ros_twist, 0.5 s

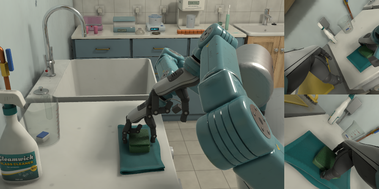R 492 -160 32, 1 0 -100, 100 1 1, 50, tips 15 2 124, 15 91 125, 6 44 74. L 430 10 202, 1 0 -100, -100 -5 -1, 47, tips 15 -4 124, 15 -89 126, 6 -44 74. Camera 537 678 567, -6 -91 -41, -100 6 0

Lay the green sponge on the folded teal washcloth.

right_twist: {linear: {x: 0.000, y: -0.004, z: 0.079}, angular: {x: 0.00, y: 0.00, z: 0.00}}
right_gripper: {position: 0.050}
right_thumb: {thumb_x: 0.000, thumb_y: 0.000, thumb_z: 0.000}
right_index: {index_x: 0.000, index_y: 0.000, index_z: 0.000}
right_middle: {middle_x: 0.000, middle_y: 0.000, middle_z: 0.000}
left_twist: {linear: {x: 0.000, y: 0.000, z: 0.000}, angular: {x: 0.00, y: 0.00, z: 0.00}}
left_gripper: {position: 0.047}
left_thumb: {thumb_x: 0.000, thumb_y: 0.000, thumb_z: 0.000}
left_index: {index_x: 0.000, index_y: 0.000, index_z: 0.000}
left_middle: {middle_x: 0.000, middle_y: 0.000, middle_z: 0.000}
